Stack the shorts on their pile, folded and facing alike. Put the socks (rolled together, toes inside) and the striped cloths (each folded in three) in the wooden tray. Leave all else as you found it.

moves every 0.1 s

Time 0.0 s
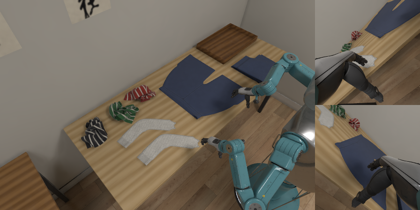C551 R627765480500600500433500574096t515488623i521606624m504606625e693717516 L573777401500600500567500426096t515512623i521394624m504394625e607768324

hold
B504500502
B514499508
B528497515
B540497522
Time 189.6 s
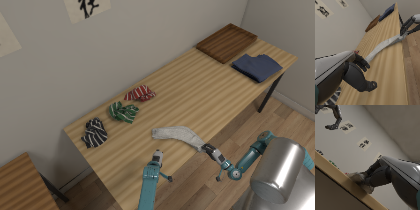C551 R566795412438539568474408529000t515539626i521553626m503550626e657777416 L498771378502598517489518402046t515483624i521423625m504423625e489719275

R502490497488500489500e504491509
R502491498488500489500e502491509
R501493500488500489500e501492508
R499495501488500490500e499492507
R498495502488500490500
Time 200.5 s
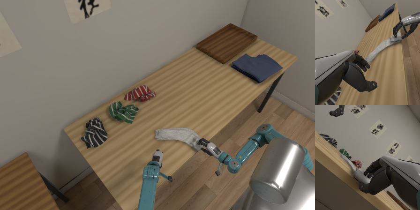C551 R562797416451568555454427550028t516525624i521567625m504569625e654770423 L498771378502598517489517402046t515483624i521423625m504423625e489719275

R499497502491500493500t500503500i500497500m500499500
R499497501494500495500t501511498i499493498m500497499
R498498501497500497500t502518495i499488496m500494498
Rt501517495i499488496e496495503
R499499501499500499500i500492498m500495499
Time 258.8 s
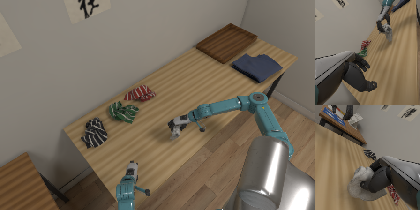C551 R522770429478597501403478504017t515532624i521563625m504566625e628721439 L468758357499598518505518402046t515483624i521423625m504423625e482730256

hold
hold
hold
hold
hold
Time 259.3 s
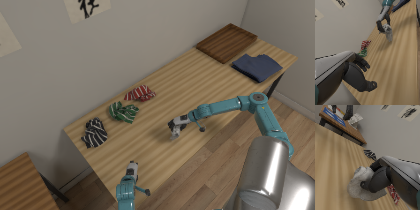C551 R522770429478597501403478504017t515532624i521563625m504566625e628721439 L468758357499598518505518402046t515483624i521423625m504423625e482730256

hold
hold
hold
hold
hold
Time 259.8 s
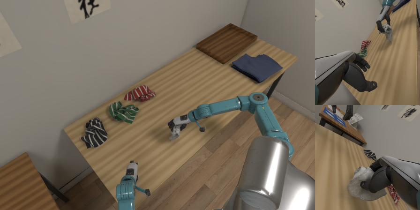C551 R522770429478597501403478504017t515532624i521563625m504566625e628721439 L468758357499598518505518402046t515483624i521423625m504423625e482730256

hold
hold
hold
hold
R502494504500505500500
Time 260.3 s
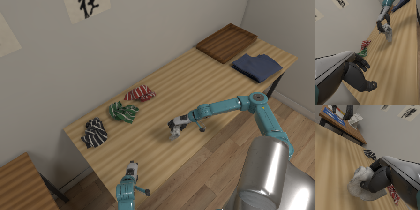C551 R522770429478597501403478504017t515532624i521563625m504566625e628721439 L468758357499598518505518402046t515483624i521423625m504423625e482730256

R504488507500510501500
R505485508501512501500
R505486508501512501500
R504486509500513501500
R505486509500513501500
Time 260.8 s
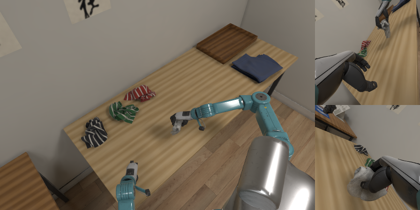C551 R524762434477597506406476526017t514532624i521562625m504566625e630720439 L468758357499598518505518402046t515483624i521423625m504423625e482730256

R505486508501512501500
R505486508501512501500
R504486508500512501500
R504487508500512501500
R502492505
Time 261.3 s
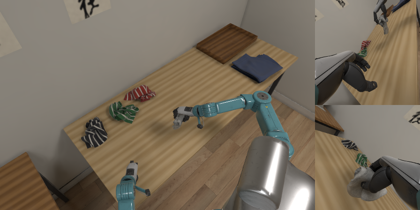C551 R527755438477597512414474545017t514532623i521562625m504566625e630718439 L468758357499598518505518402046t515483624i521423625m504423625e482730256

hold
R500500500500501500500
hold
hold
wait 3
B500498500
